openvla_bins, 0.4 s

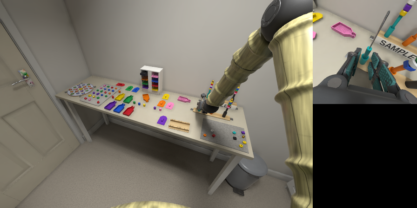R 338 18 927, 13 3 99, 99 11 -13, 30. Camera 1456, 0 -79 -62

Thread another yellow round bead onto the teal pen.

132 130 86 93 114 122 68
